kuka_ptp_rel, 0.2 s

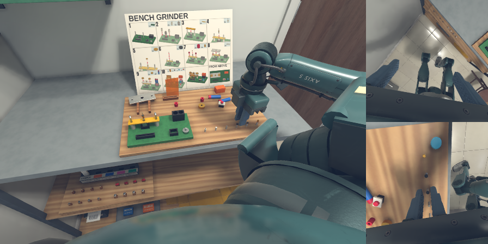R joints 119 110 -119 126 -98 95 -50, 267 -451 50, 0 0 -100, -93 38 0, 16. L joints 147 40 -114 101 133 -98 55, 376 179 340, 0 0 -100, 0 -100 0, 110. Torso joints 333. Base. Head -40 46. Camera 91 -52 442, 53 -45 -72, -65 -76 0

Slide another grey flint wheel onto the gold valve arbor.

R: PTP_REL {A1 -0.21, A2 0.02, A3 -0.26, A4 -0.05, A5 -0.23, A6 -0.41, A7 -0.04}
